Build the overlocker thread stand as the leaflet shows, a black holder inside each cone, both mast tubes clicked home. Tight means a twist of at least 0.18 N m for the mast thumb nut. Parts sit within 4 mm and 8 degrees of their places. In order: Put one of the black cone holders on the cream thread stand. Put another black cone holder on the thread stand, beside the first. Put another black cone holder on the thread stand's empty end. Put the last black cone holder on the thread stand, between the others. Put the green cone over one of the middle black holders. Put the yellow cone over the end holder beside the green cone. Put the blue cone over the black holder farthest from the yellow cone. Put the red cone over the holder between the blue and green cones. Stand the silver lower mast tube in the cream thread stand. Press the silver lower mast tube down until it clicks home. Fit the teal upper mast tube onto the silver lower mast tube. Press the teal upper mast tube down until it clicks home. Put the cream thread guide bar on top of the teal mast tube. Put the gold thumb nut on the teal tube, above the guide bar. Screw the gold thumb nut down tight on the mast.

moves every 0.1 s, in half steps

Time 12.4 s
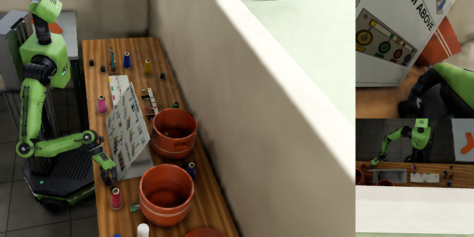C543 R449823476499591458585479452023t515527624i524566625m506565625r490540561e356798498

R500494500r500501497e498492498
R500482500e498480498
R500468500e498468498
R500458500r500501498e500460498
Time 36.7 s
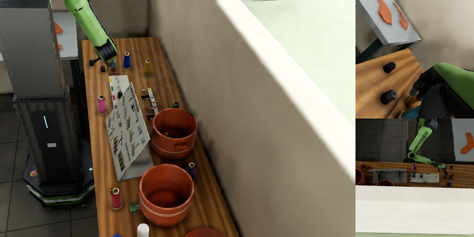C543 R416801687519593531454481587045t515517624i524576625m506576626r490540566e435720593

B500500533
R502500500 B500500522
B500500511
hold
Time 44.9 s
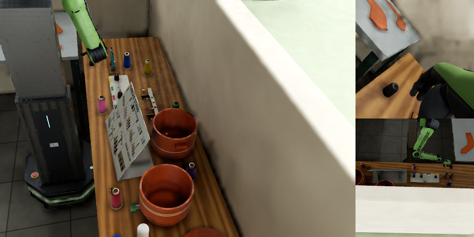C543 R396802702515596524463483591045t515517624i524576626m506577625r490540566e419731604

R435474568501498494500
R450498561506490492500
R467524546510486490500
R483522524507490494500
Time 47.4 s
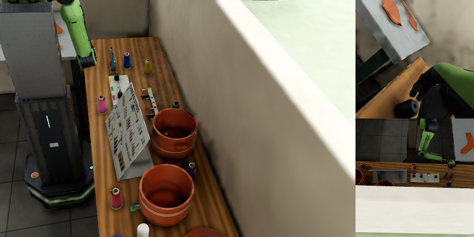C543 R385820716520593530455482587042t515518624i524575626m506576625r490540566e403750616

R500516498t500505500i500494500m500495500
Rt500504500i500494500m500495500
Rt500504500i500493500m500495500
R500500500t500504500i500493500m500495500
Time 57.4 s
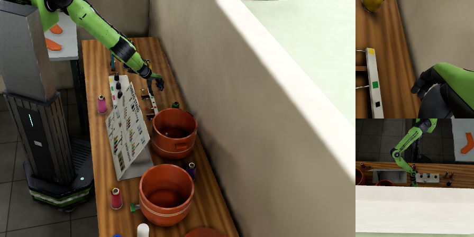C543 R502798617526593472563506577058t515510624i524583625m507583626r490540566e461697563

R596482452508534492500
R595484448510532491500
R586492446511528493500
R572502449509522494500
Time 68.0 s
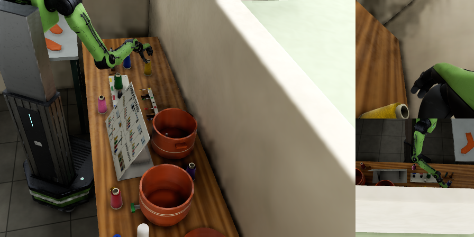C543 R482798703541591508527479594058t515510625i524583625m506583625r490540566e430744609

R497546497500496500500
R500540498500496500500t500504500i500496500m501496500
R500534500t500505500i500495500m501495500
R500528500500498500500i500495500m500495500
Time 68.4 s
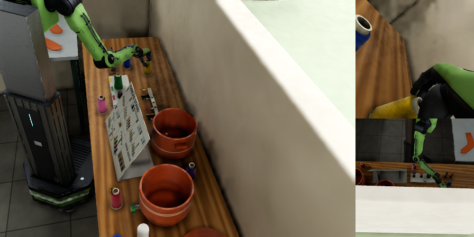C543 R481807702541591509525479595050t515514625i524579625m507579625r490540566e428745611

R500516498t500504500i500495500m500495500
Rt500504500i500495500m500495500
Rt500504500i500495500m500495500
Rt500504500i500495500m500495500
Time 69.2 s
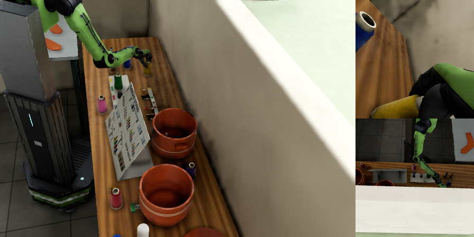C543 R481808702541591509525479595038t515519625i524571625m507572626r490540565e427745612

R500496500t501519496i499492498m499492497
R500476500t501517496r500500497
R496454499500500498500t501518496i499491498m500491497r500500497
R474448483498498498500r500500497
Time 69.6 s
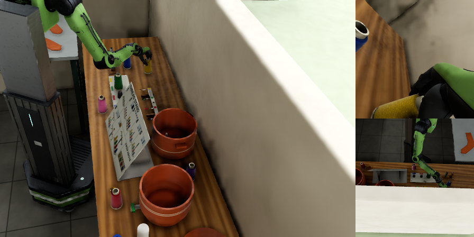C543 R480801702542590509524479595036t515520624i524571625m506571625r490540561e428745609

R452452468496494499500r500500497
R435464457496488499500
R424474456498486498500m499491498r500501497
R420478455498484498500
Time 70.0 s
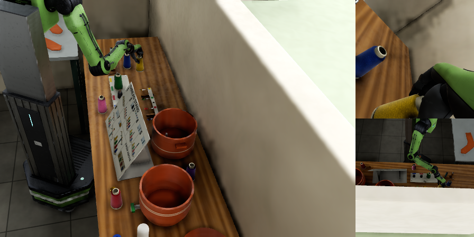C543 R466794692542590510516482597036t516520624i524571625m506571625r490541557e425746595

R420476457498484498500
R420476457498486500500r500501499
R422474456500486502500
R422472456502486502500
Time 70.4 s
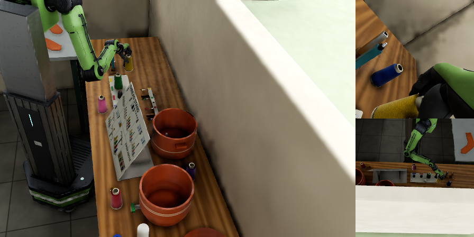C543 R451789684541590514506482598036t516520624i524571625m506571625r490542556e418745582

R422472456503488503500
R423482458503490505500
R430494463505490503500
R456500477
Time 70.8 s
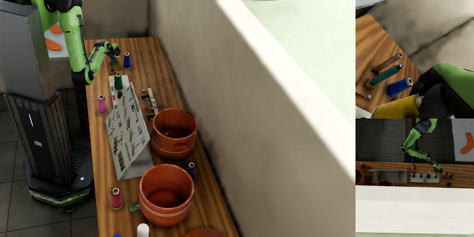C543 R433785675537590520498479598036t516520624i524571625m506571625r490542556e409743570

R484500493500498502500
hold
hold
R500512502497502503500
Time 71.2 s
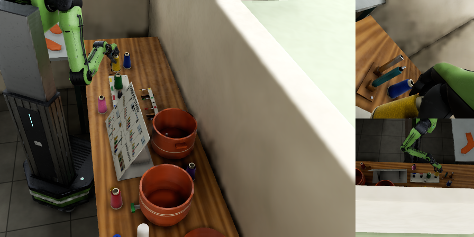C543 R433785675537591520498479598036t516520624i524571625m506571625r490542556e407743569

R501524504493504504500
R501536504
R502544502
R502546500
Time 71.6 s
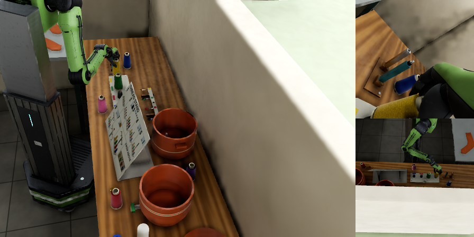C543 R433794675536592517500482598036t516520624i524571625m506571625r490542556e404745572

R500546498
R498542500
R498536500
R500528500
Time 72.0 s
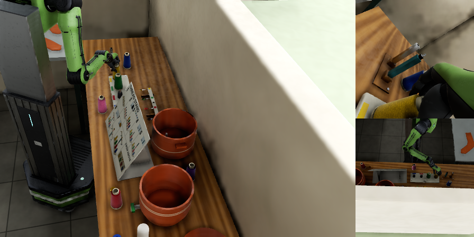C543 R433803675536592517499482598036t516520624i524571625m506571625r490542556e402746574

R500520500
R500510500500500500500
R500504498
hold
hold
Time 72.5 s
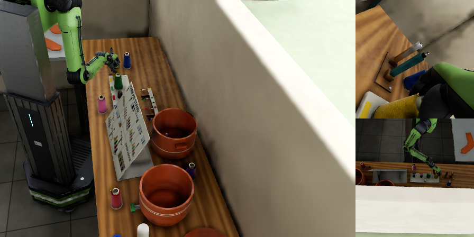C543 R433804675536592517499482598036t515520624i524571625m506571625r490542556e402746574

Rt500509499i499495500m500495499
R500506498t501500500i500499500m500499500
Rt500499500i500501500m500501500
R502498498t500501500
R502474498t501500500i500501500m500501500
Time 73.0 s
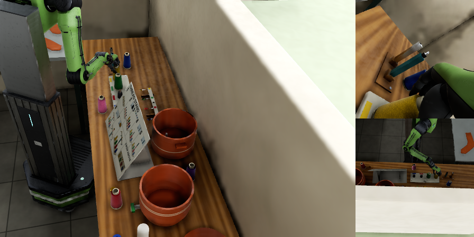C543 R433804675536592517499482598039t515518624i524572625m506573626r490542556e402746574

R502446502t500498500i500502500m500502500
R508430517500502498500t500490500i500510500m500511500r500499504
R514432536499502496500t500492500i500510500r500499505
R526462560499502496500m501507500r500499505
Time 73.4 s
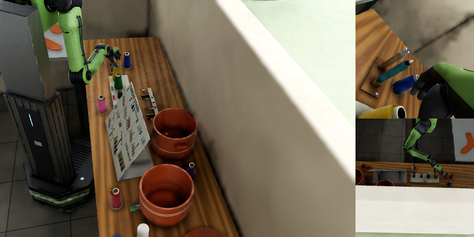C543 R435791679537591516500482598055t515511625i524581625m506582626r490541559e405746576

R534498578499504496500t500499500r500499506
R534512589
R531512589502502498500
R524508589504502499500r500500501
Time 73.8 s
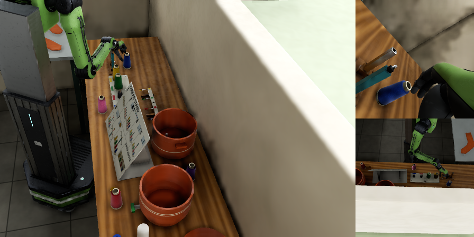C543 R442792697539591515502483598058t515510625i524583625m506583626r490540565e407751595

R518506590504502501500
R510512588505500503500
R504520579505498503500
R500514547
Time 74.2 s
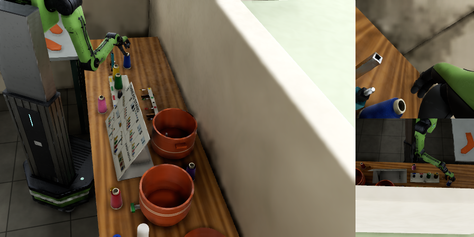C543 R445795716538591518502480598058t515510625i524583625m506583626r490540566e407751614

R499504515502500500500
hold
R499498496
R500502498
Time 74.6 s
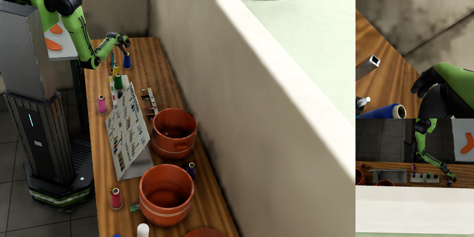C543 R445795718538591519502479598058t515510625i524583625m507583626r490540566e407751616

R500522498500500500500
R499540496
R499544496
R500540498500498500500t500504500i500496500m500495500
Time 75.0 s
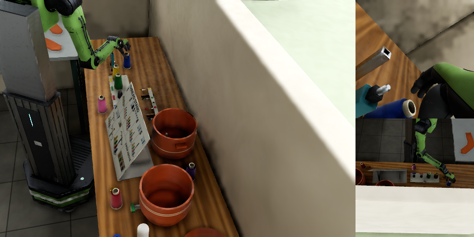C543 R445802717538591519502479598058t515510625i524583625m507583626r490540566e407751616

R498534500t500505500i500495500
R498528500i500495500m500494500
R500514500t500504500i500495500m500494500
R500504500t500504500i500495500m500494500
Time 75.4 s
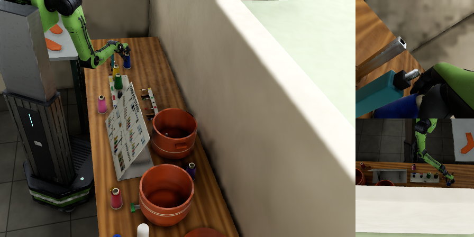C543 R445808717538591519501479598048t515514625i524578625m506577626r490540566e407751617

Rt500504500i500495500m500494500
Rt500504500i500495500m500497500
Rt500505500i500495500m500500499
Rt500500499i500495500
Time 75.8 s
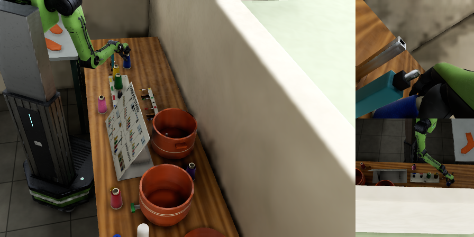C543 R445808718538591519501479598039t515518625i524571626m506573626r490540566e407751617

Rt500506499i499497500m500495499
Rt501513498i499495499m500492499r500500497
R500496500t501509499i499497499m500495499
R500476500t501510499i500496499m500495499r500500497
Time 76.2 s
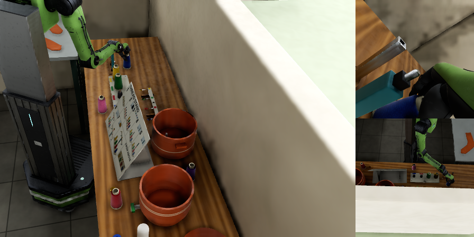C543 R445808717537591519501479598037t515519624i524571626m507571626r490540563e406751617

R501454494502502500500t501512498i499495498m500494498r500500497
R498448466507504503500t501513498
R495452433511506504500t501514497i499494499r500500497
R497460413511504502500t501515497m499493498r500501497
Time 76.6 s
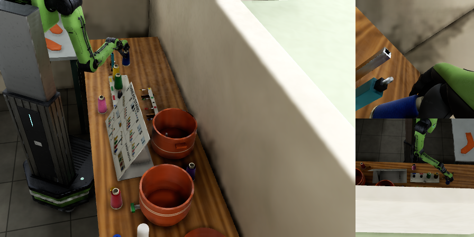C543 R444799713537590521504476597036t515519625i523570625m507571625r490540560e407752606

R499468404510502500500t501517497i499492499m499492498
R497470404508498498500t501517496i499492498r500501498
R495470413503496497500
R496480448500496498500t500517496m500492497r499501499
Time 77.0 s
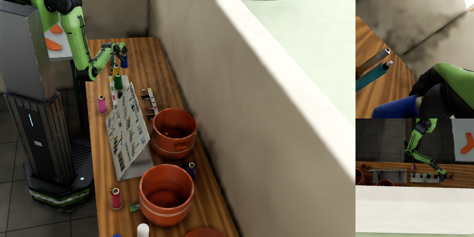C543 R443791692537589527504469595036t516520624i523570625m506571625r490541557e411748582

R498494484
hold
R501502504500500500500r500501499
R500500500
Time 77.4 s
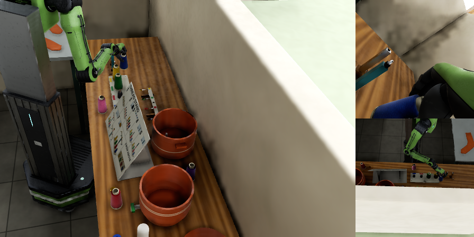C543 R443790688538588527502469595035t515520624i523570625m506570625r489542556e411747580

hold
hold
hold
B500500496
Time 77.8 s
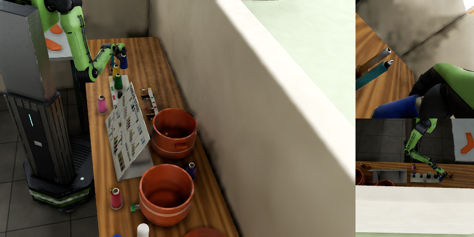C543 R443790688538588528502469595035t515520624i523570625m506570625r490543556e411747580

B500500486
B500500472
B500500458
R502500498 B500500446
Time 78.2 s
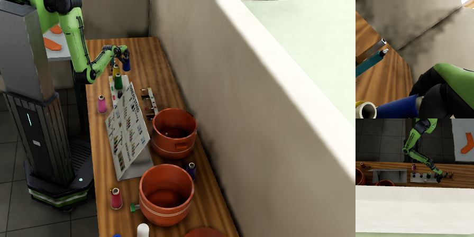C543 R449790680540588524510469595035t515520624i523570625m506570625r490543556e409747575

R502500498 B500500438
B500500432
B500500429
B500500428
